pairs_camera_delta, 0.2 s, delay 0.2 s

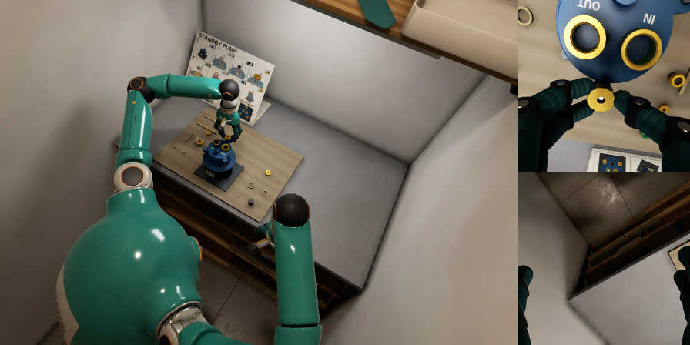R 39 210 822, -11 57 82, -49 -74 45, 126, tips 0 -75 146, 12 74 147, -12 74 147. L -123 -143 1260, -10 57 82, -92 -36 13, 16, tips 0 16 145, 12 -17 146, -12 -16 146. Base. Camera 1145, 11 -57 -82

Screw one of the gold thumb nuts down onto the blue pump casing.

R: position x=+0 y=+0 z=+0 | L: position x=+2 y=+0 z=+0 rotation rx=-4.6 ry=+24.8 rz=+35.8 grip=-15 thumb thumb_x=+0 thumb_y=-14 thumb_z=-5 index index_x=+0 index_y=+9 index_z=-3 middle middle_x=+0 middle_y=+9 middle_z=-3 | base forward=+0 left=+0 turn_left=+0.0
